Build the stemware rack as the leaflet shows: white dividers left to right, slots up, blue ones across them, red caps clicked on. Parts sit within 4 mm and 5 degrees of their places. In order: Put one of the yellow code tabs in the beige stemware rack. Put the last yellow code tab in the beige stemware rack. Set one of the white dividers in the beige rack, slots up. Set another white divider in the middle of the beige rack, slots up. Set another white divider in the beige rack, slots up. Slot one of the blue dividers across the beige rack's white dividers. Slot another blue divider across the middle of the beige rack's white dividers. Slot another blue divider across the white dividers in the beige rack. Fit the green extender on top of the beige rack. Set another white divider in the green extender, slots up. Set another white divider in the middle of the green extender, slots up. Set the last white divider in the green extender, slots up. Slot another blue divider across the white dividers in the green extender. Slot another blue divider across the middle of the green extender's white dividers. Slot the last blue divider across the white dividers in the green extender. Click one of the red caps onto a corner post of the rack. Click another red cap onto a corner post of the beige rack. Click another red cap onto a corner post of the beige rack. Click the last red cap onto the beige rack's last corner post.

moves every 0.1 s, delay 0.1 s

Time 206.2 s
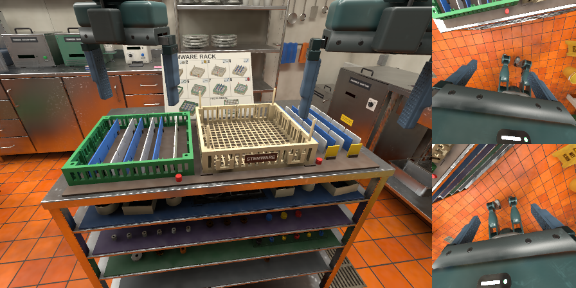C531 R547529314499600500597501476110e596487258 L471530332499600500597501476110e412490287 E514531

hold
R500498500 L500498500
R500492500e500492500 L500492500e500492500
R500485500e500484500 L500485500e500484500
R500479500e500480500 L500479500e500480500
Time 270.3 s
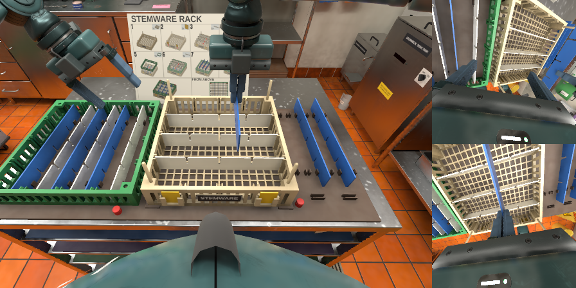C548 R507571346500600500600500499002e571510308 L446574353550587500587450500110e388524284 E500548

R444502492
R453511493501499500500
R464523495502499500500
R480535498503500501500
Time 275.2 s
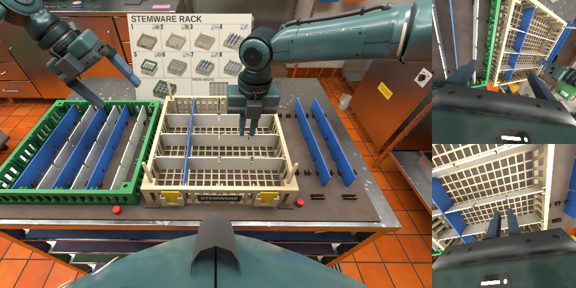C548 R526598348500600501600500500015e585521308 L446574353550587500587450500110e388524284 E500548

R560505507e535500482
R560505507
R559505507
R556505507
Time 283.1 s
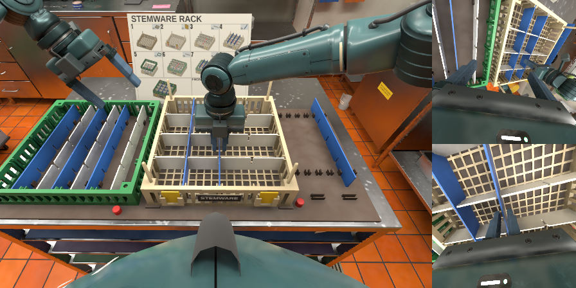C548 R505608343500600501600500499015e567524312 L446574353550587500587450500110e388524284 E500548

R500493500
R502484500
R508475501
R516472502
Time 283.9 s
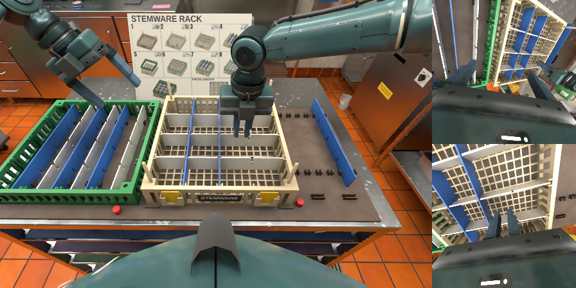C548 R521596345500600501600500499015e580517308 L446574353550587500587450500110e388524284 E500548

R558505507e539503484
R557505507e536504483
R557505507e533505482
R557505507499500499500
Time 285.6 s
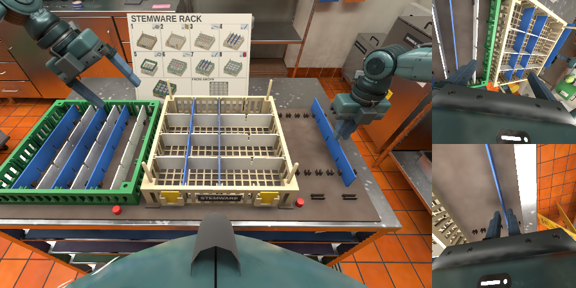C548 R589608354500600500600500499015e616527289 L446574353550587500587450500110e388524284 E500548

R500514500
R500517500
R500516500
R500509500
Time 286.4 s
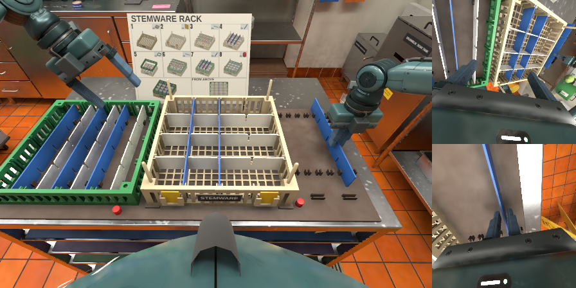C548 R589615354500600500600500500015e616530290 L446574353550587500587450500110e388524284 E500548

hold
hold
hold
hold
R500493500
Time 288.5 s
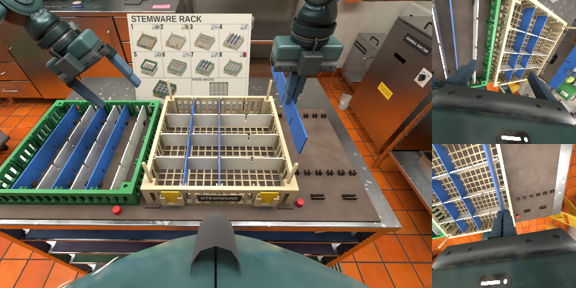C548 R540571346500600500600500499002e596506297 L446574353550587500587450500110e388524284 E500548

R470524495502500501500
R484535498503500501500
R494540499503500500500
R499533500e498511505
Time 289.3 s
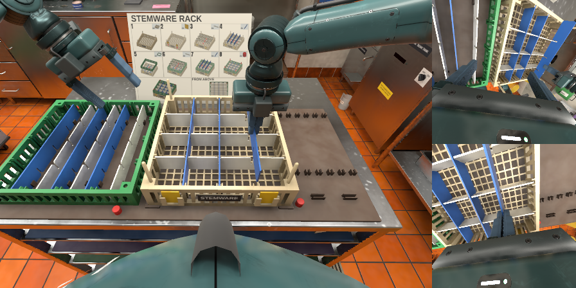C548 R525591343500600504600500500002e586513305 L446574353550587500587450500110e388524284 E500548

R500500500
hold
R500503500
R500506500
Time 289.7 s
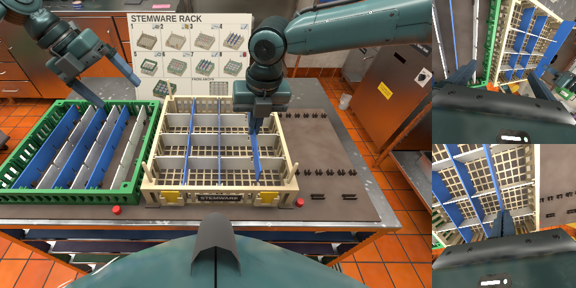C548 R525592343500600504600500500002e586513305 L446574353550587500587450500110e388524284 E500548

R500507500501501500500
R500506500
R500505499500500500500
R500504498
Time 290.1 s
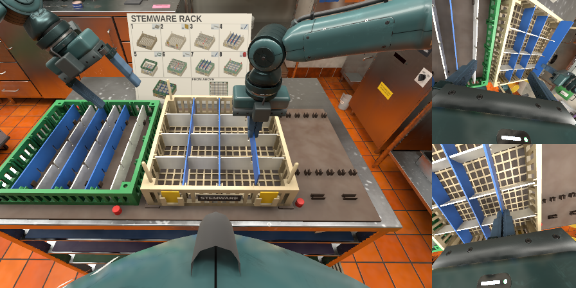C548 R525595343500600505600500499002e586514305 L446574353550587500587450500110e388524284 E500548

R500504499499500500500
R500504500498500500500
R500507501497500500500
R500510501
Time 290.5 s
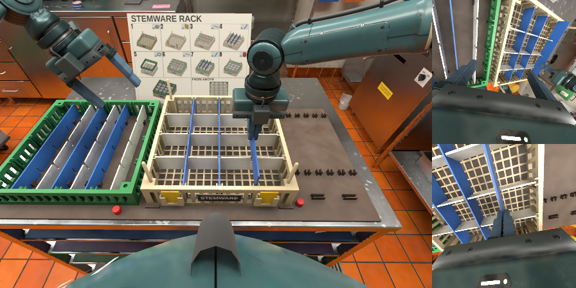C548 R525597343500600502600500499002e586515306 L446574353550587500587450500110e388524284 E500548

R500513501499500500500
R501516501499500500500
R501516500
R500515500e498505502
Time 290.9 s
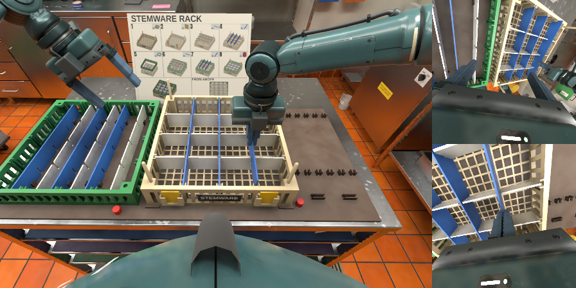C548 R526604343500600500600500500002e585520307 L446574353550587500587450500110e388524284 E500548

R500511500e497503502
R500507500e498502501
R500504500
hold
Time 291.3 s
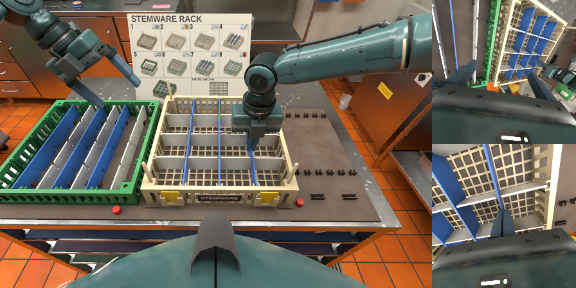C548 R526608343500600500600500500002e584521308 L446574353550587500587450500110e388524284 E500548

hold
hold
R500500500500500500513
hold
hold
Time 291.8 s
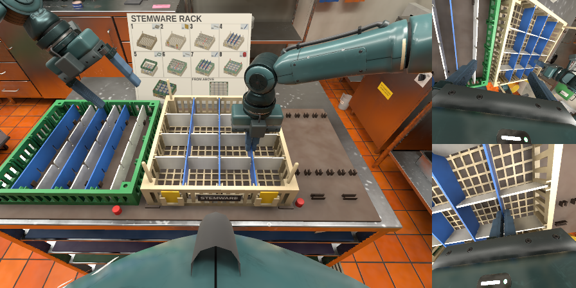C548 R526608343500600500600500500013e584521308 L446574353550587500587450500110e388524284 E500548

hold
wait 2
R500492500 L497502496501504501460
R500481500 L493505491502509502460
R500465500 L487509484504516504460
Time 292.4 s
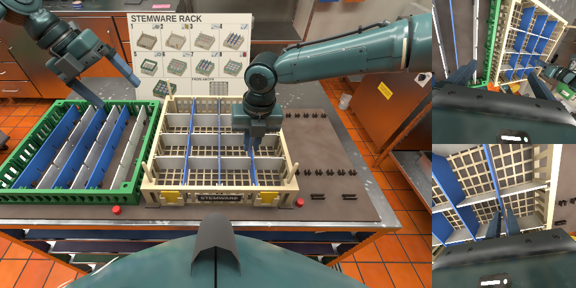C548 R526606343500600500600500499015e584521308 L445574352549587500587451498108e387524284 E500548

R500451500e505475491 L482513478506522506460
R503445500500500501500e507473489 L478516473507527507460
R507447501500500503500e513479487 L476517470508530508460
R520461505500500508500e527492484 L476517470508530509460
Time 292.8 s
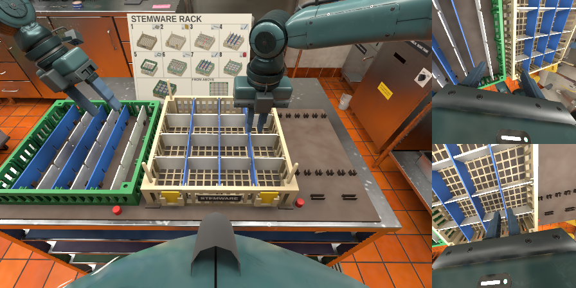C548 R526587343499600501600501500015e587511304 L438580343541591493585459466072e383526279 E500548

R534477510500500514500e543506479 L475517471508530509500
R546491513499500519500e551519475 L476517472508531508500
R552499514499500521500e550528473 L475517472508531508500
R551500515500500521500e542528473 L475517472508530509500
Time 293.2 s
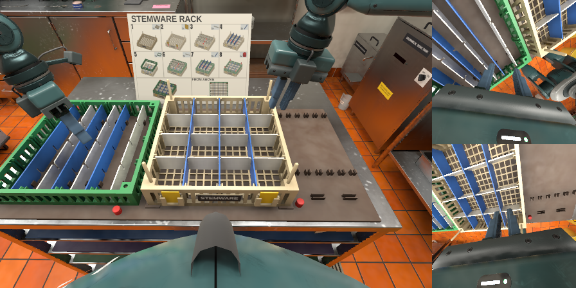C548 R543575348476597500597524499015e610516292 L426588328522597490559478422032e376529267 E500548

R547500513501500519500e531524477 L475516473508530509500
R535500509501500514500 L476516474507529508500
R522500506500500509500 L477516475507527508500
R510500503 L482516480506522506500
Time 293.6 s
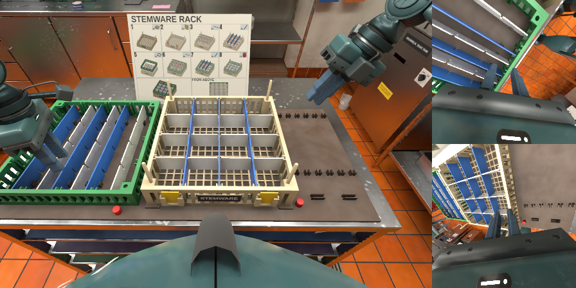C548 R560575353453588501588547500015e619524285 L416595317507600494525493403032e372532257 E500548

R502500501500500501500 L488516487504516504500
L493516494501508502500
L498515498500502501500
L500509500
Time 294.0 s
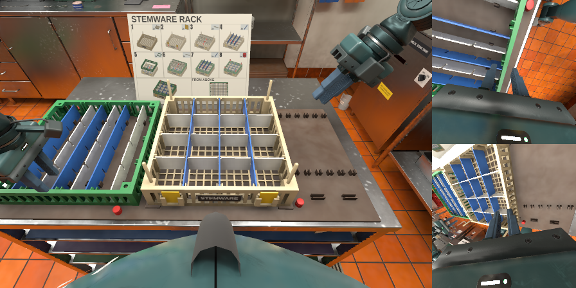C548 R563575353449586500586551500015e620525284 L410602311500600500500500400032e370536249 E500548

L501503500
L500500500
hold
L500501500
L500508500
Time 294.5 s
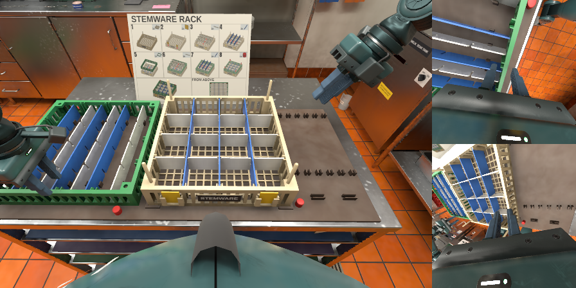C548 R562575353450586500586550500015e620525284 L410604311499600500500500400032e370536249 E500548

L501518499
L501528499500500499500
L501534500
L500531500
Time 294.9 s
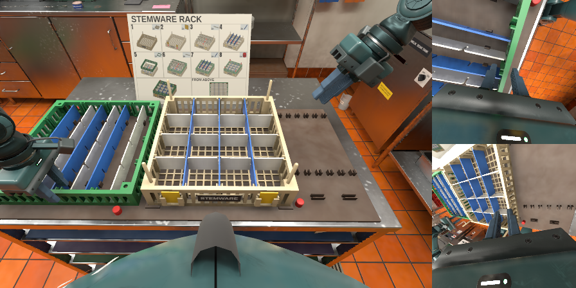C548 R562575353450586500586550500015e620525284 L411614311500600500500500400032e370537251 E500548

L500522500
L500511500
hold
hold
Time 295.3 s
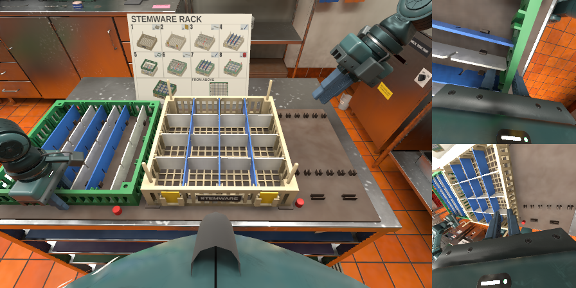C548 R562575353450586500586550500015e620525284 L411622311500600500500500400032e371539254 E500548

L500500500500500500468
hold
hold
hold
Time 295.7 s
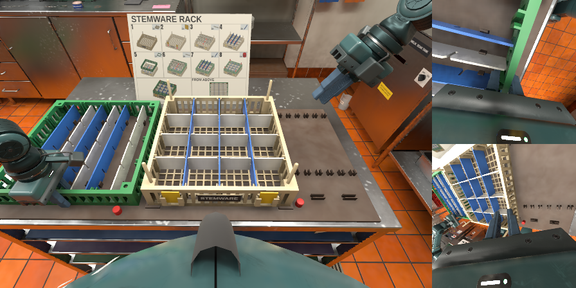C548 R562575353450586500586550500015e620525284 L411622311500600500500500400017e371539254 E500548

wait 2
L500495500
L500489500
L500483501
L500479502
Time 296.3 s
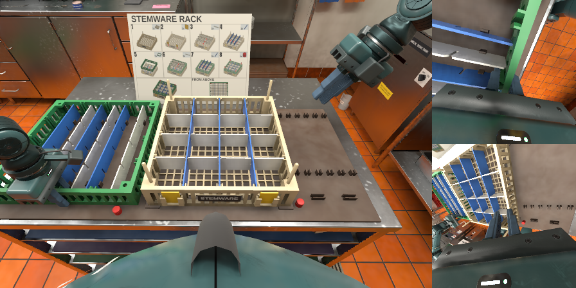C548 R562575353450586500586550500015e620525284 L411620310500600498500498400017e371538253 E500548

L500473502
L500465501
L500458501
L500453501
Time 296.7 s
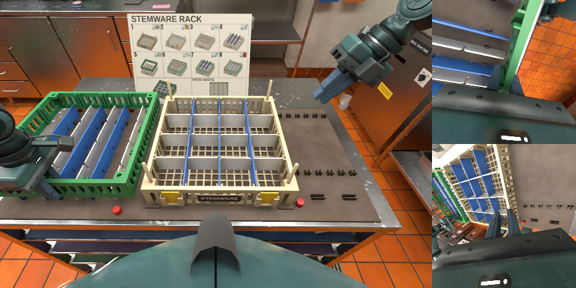C548 R562575353450586500586550500015e620525284 L411609310500600497500497400017e370537251 E500548

L500451501
Re500500499 L501450501e499491495
L508453501e501488501
L518458501
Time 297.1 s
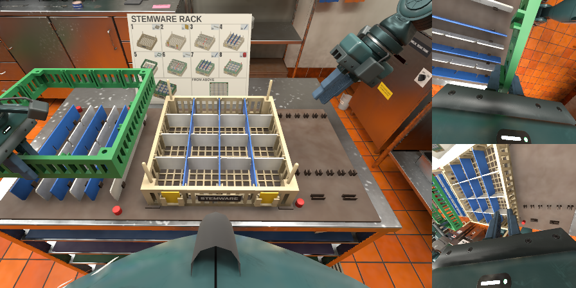C548 R562575353450586500586550500015e620525284 L411588310500600497500497400017e370534249 E500548

L533472501
L546485501
L553494501503501500500
L554499501
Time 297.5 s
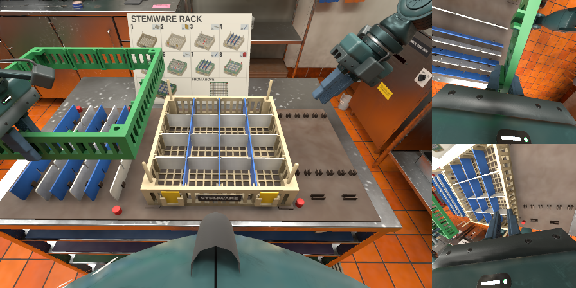C548 R562575353450586500586550500015e620525284 L424575310500600497501497400017e373527258 E500548

L554501500e521482536
L554500501
L554499501
L554500501
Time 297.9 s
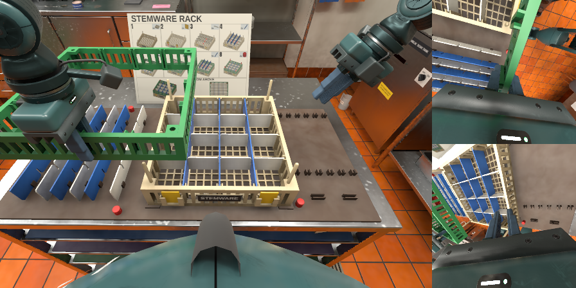C548 R562575353450586500586550500015e620525284 L451575311499600498501498400017e386518280 E500548

L554500501
L555500501504501499500e542487533
L554500500e545487529
L554499501e547490526
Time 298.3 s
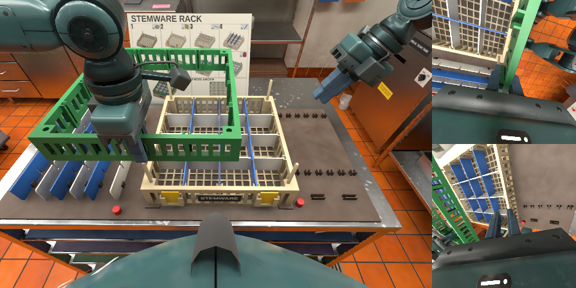C548 R562575353450586500586550500015e620525284 L472576311499600498501498400017e400515293 E500548

L554499501e549493523
L551500501e547494518
L542502501
L531505501
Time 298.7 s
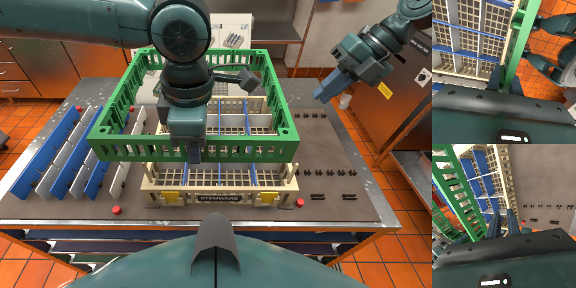C548 R562575353450586500586550500015e620525284 L495577311499600498500498400017e422512303 E500548

L516509502
L505512502
L500508501
hold
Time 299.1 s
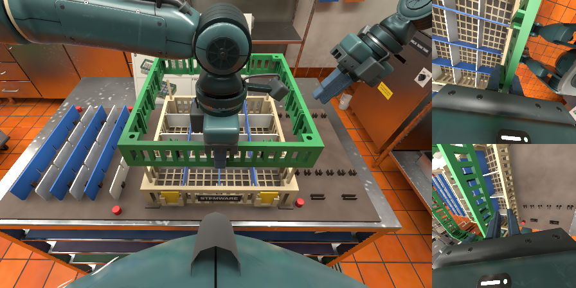C548 R562575353450586500586550500015e620525284 L504581311500600499500499400017e430514307 E500548

hold
L500498501504500500500
L500498501505500500500
hold
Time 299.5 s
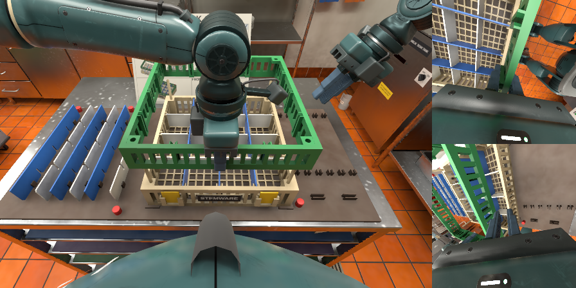C548 R562575353450586500586550500015e620525284 L504582311500600500500500400017e430514307 E500548

L500499501502500500500
hold
hold
hold
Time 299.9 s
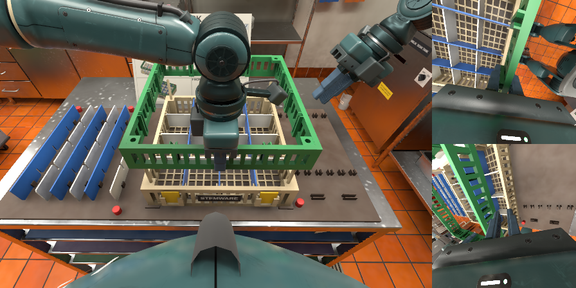C548 R562575353450586500586550500015e620525284 L504582311500600499500499400017e430515307 E500548

hold
L500501501
L500504501
L500505500503500500500
L501505501
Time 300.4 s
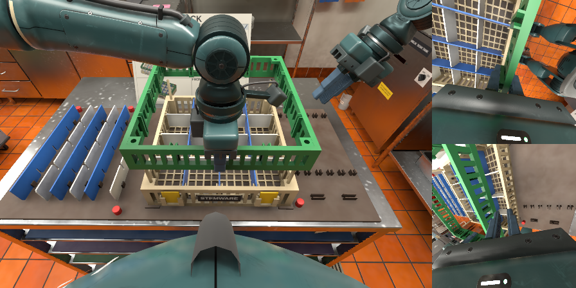C548 R562575353450586500586550500015e620525284 L504583311500600500500500400017e430515307 E500548

L501507501
L500510501
L499514500e502506502
L500518500e503506502
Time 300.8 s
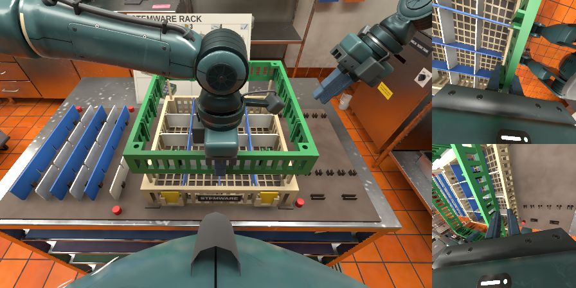C548 R562575353450586500586550500015e620525284 L504587311500600500500500400017e430518308 E500548

L501521500e504506502
L500521501e503510503
L500517501e502507502
L499513501e503504501
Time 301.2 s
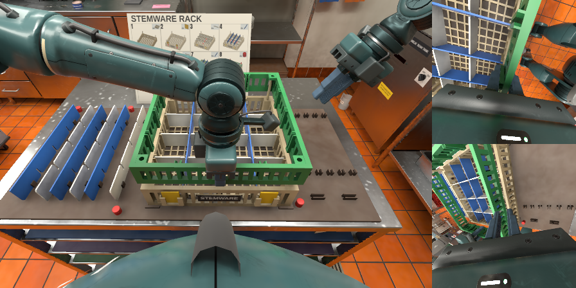C548 R562575353450586500586550500015e620525284 L504597311500600500500500400017e431523309 E500548

L500508501e502503501
L500504501e502499500
L500502501e501499500
Le501500500
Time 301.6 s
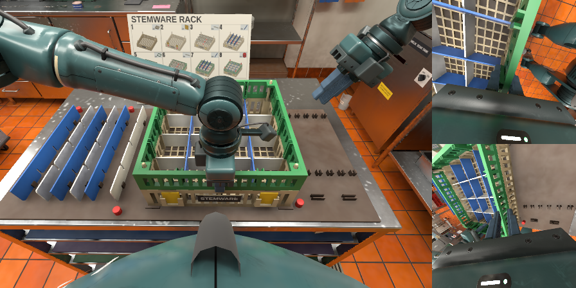C548 R562575353450586500586550500015e620525284 L504602311500600500500500400017e432525310 E500548

Le501499500
Le501498500
Le501498500
Le501496499
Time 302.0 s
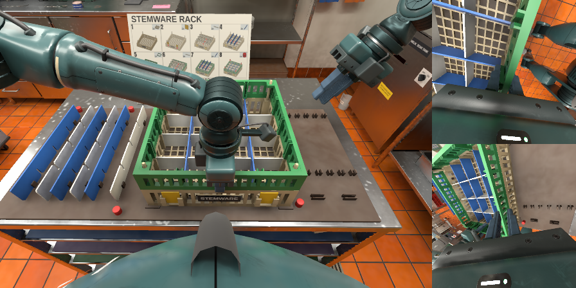C548 R562575353450586500586550500015e620525284 L504602311500600500500500400017e432526310 E500548

hold
hold
R500499500 L500501501500500500515
hold
